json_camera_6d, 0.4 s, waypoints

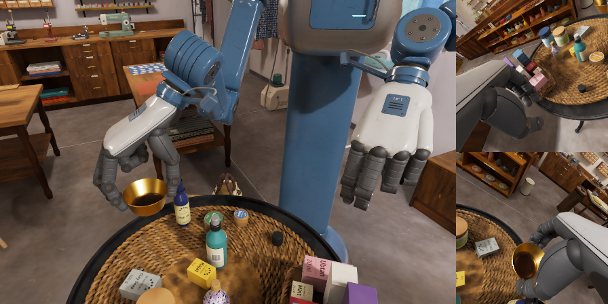R -167 84 571, 2 88 47, -95 17 -28, 72, tips 21 16 177, 34 110 178, 9 110 178, -14 60 80, -31 59 72. L 246 69 534, 2 86 51, 53 -44 72, 32, tips 21 -40 177, 34 -93 178, 9 -93 177, -14 -57 94, -30 -55 84. Camera 1536, -2 -86 -51
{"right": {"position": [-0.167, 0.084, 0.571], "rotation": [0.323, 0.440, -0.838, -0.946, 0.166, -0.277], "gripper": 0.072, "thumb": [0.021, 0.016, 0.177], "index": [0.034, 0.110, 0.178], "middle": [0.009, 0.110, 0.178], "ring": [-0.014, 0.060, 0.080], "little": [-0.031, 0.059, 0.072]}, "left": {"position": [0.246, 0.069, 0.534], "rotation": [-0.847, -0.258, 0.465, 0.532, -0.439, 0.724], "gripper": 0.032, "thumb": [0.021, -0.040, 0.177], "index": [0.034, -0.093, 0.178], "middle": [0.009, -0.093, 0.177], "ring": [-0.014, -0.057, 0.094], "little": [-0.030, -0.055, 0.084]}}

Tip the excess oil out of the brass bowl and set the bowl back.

{"right": {"position": [-0.191, 0.037, 0.594], "rotation": [0.323, 0.563, -0.761, -0.940, 0.095, -0.328], "gripper": 0.057, "thumb": [0.022, 0.031, 0.175], "index": [0.033, 0.100, 0.177], "middle": [0.009, 0.103, 0.177], "ring": [-0.014, 0.061, 0.079], "little": [-0.030, 0.059, 0.073]}, "left": {"position": [0.246, 0.069, 0.534], "rotation": [-0.847, -0.258, 0.466, 0.532, -0.439, 0.724], "gripper": 0.032, "thumb": [0.021, -0.040, 0.177], "index": [0.034, -0.093, 0.178], "middle": [0.009, -0.093, 0.177], "ring": [-0.014, -0.057, 0.093], "little": [-0.030, -0.055, 0.084]}}
